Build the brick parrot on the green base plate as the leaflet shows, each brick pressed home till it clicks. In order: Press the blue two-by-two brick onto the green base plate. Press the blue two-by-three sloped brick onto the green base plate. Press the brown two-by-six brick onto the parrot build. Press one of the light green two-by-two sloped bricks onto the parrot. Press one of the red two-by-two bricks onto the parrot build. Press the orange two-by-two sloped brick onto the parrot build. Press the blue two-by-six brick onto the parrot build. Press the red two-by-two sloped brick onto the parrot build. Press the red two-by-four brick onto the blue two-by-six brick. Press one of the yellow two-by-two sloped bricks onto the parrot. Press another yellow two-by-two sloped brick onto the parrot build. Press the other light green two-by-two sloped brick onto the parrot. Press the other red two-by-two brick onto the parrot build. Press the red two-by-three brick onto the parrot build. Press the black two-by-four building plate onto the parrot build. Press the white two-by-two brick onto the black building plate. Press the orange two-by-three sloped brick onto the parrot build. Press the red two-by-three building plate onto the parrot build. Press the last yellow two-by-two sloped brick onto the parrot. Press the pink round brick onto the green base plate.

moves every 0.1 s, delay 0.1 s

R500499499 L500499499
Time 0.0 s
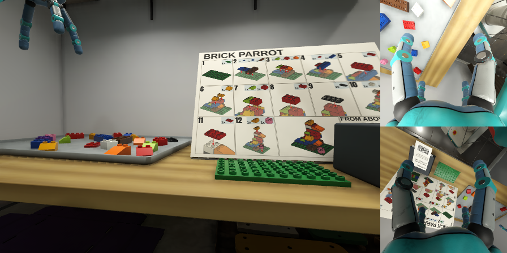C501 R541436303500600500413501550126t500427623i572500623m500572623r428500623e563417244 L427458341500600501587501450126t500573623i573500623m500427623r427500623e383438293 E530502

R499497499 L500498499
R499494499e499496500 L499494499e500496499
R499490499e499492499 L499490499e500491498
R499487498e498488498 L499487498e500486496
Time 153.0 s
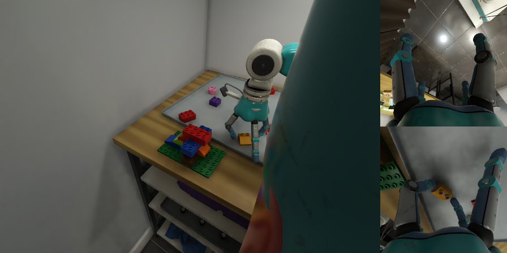C539 R538588346500600500600500502045t500471623i593500611m500530623r404500608e601521313 L425547123499600500553501585126t500573623i573500623m500427623r427500623e489495088 E442540

hold
Rt500504500m500496500
Rt500504500m500496500
Rt500504500m500496500
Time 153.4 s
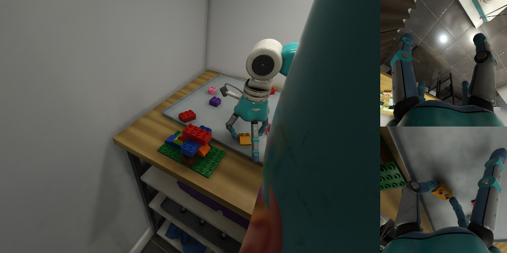C539 R538588346500600500600500502036t500476623i593500611m500525623r404500608e601521313 L425547123499600500553501585126t500573623i573500623m500427623r427500623e489495088 E442540

Rt500504500m500496500
Rt500504500m500496500
Rt500504500m500496500
Rt500501500i503500497m500499500
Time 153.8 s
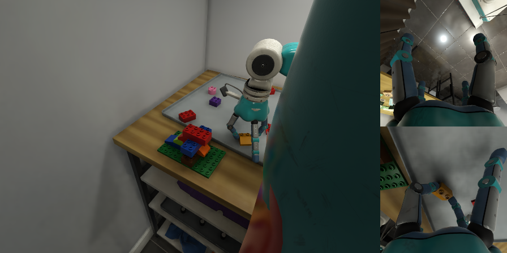C539 R538588346500600500600500502029t500479623i593500611m500522623r404500608e601521313 L425547123499600500553501585126t500573623i573500623m500427623r427500623e489495088 E442540

Rt500509496i502500498m500486494r502500501
Rt500518490i499500500m500474485r504500503
Rt500523485i497500502m500467477r505500504
R500494500i496500503m500468479r505500504
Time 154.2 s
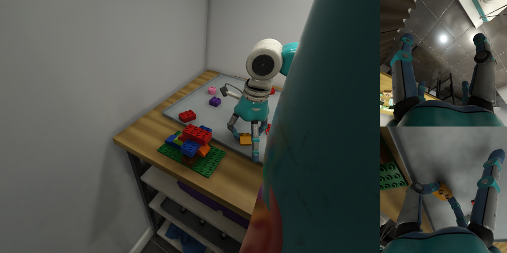C539 R538588346500600500600500502025t500481622i589500614m500520622r407500611e601521313 L425547123499600500553501585126t500573623i573500623m500427623r427500623e489495088 E442540

R500485500t500523487i497500502m500468479r505500504
R498473499500495500500t500522487i499500501r505500504e505488511
R493462498500485500500r506500504e505481519
R489460498500474500500
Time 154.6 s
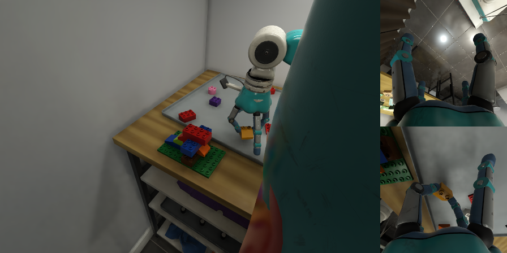C539 R537577346500600501599500512025t500482622i585500618m500520622r413500616e603516317 L425547123499600500553501585126t500573623i573500623m500427623r427500623e489495088 E442540

R485465497500464500500i500500499r506500504
R482473496500459500500i499500500r506500503
R481478496499457500500i499500501r506500503
R482481496499457500500i495500503
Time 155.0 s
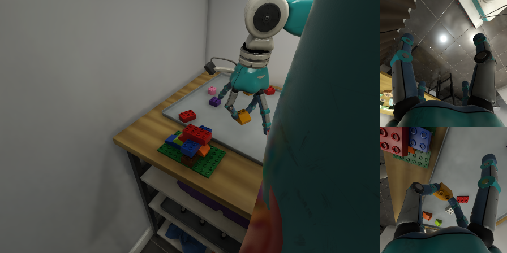C539 R530565344500600500577500564025t500482622i584500618m500520622r420500620e600508329 L425547123499600500553501585126t500573623i573500623m500427623r427500623e489495088 E442540

R482483496500456500500i495500503r505500502
R482486496500457500500i498500501
R482489496500457500500i499500500
R482492496500457500500
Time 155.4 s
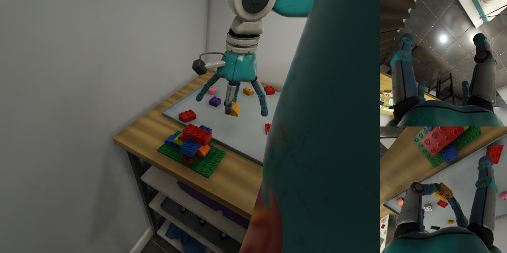C539 R522560342500600500523500597025t500482622i581500620m500520622r425500622e594501339 L425547123499600500553501585126t500573623i573500623m500427623r427500623e489495088 E442540

R482494496500456500500i498500501
R482497496500456500500i497500502
R482499497500456500500
R483501497499459500500
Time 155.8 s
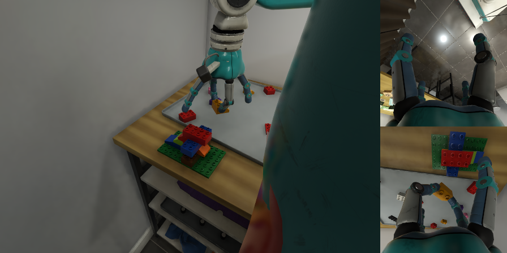C539 R514559341500600500459500591025t500482622i578500621m500520622r425500622e586498346 L426547123499600500553501585126t500573623i573500623m500427623r427500623e489495088 E442540

R484502497499463500500i500500499
R487505497500469501500
R490510497500475501500
R494512498500484500500i498500501
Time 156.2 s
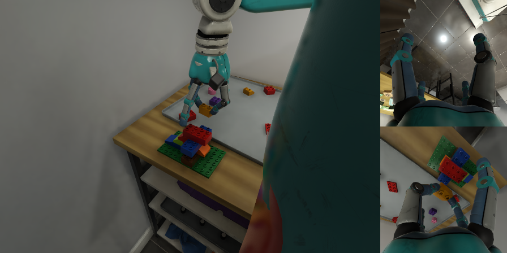C539 R509562339500600500422500562025t500482622i577500621m500520622r425500622e580499348 L426547123499600500553501585126t500573623i573500623m500427623r427500623e489495088 E442540

R497512499500493500500
R499510500500498500500
R500505500
R500501500
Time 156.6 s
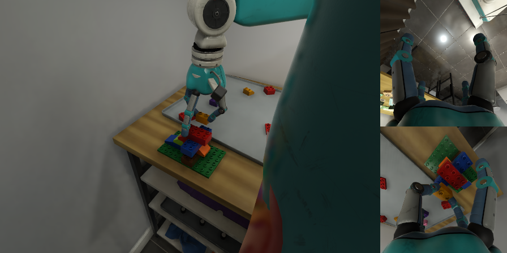C539 R508566339500600500418500557025t500482622i575500622m500520622r425500622e579502348 L426547123499600500553501585126t500573623i573500623m500427623r427500623e489495088 E442540

hold
hold
hold
R501500500
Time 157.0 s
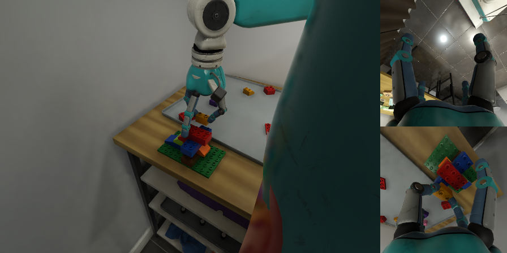C539 R508566339500600500418500557025t500482622i575500622m500520622r425500622e579502348 L426547123499600500553501585126t500573623i573500623m500427623r427500623e489495088 E442540

R502501499
R502503499500499500500
R501504499
R500505500
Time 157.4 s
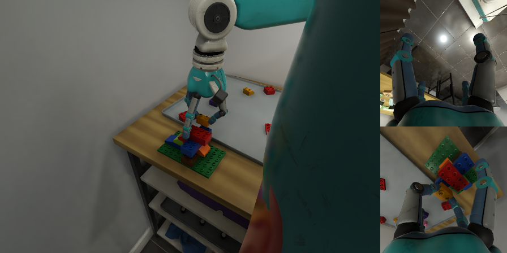C539 R508568339500600500417500556025t500482622i575500622m500520622r425500622e579502347 L425547123499600500553501585126t500573623i573500623m500427623r427500623e489495088 E442540

R500505500
R500504499
R500504498
R499504498
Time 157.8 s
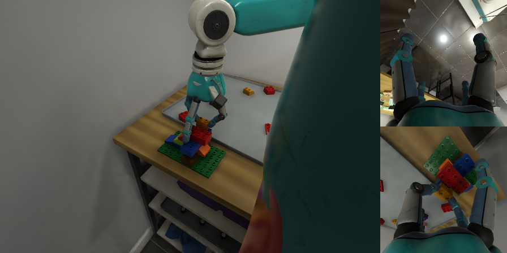C539 R508570338500600500417500556025t500482622i575500622m500520622r425500622e579504347 L425547123499600500553501585126t500573623i573500623m500427623r427500623e489495088 E442540

R499503499
R499502500
R499502499
R500502499
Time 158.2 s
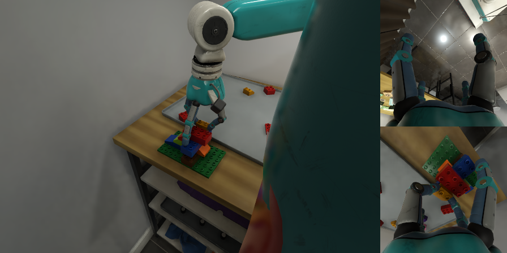C539 R508572338500600500417500556025t500482622i575500622m500520622r425500622e578505346 L426547123499600500553501585126t500573623i573500623m500427623r427500623e489495088 E442540

R500502500
R500502500
R500502500
R500504500
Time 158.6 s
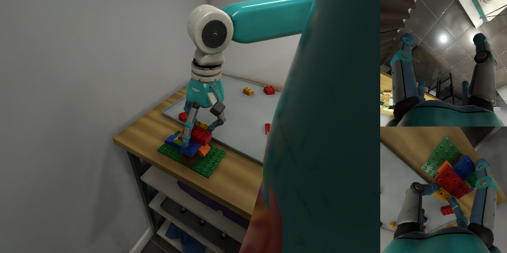C539 R508573338500600500417500556025t500482622i575500622m500520622r425500622e578506346 L425547123499600500553501585126t500573623i573500623m500427623r427500623e489495088 E442540

R500506500
R501507500
R501508500
R500509500
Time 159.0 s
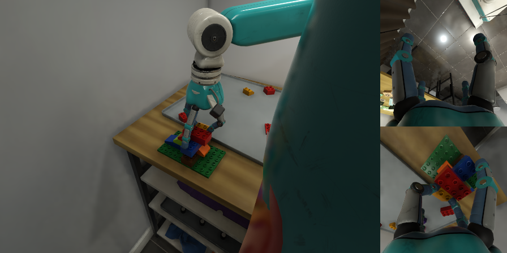C539 R508574338500600500417500556025t500482622i575500622m500520622r425500622e578506346 L425547123499600500553501585126t500573623i573500623m500427623r427500623e489495088 E442540

R500511500
R500499500
hold
hold
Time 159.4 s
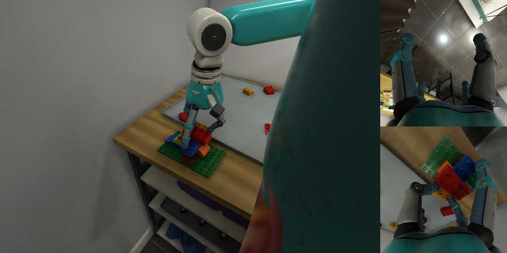C539 R508574338500600499417500556025t500481622i575500622m500520622r425500622e578506346 L426547123499600500553501585126t500573623i573500623m500427623r427500623e489495088 E442540

hold
hold
hold
R500499501t500514493m500479489
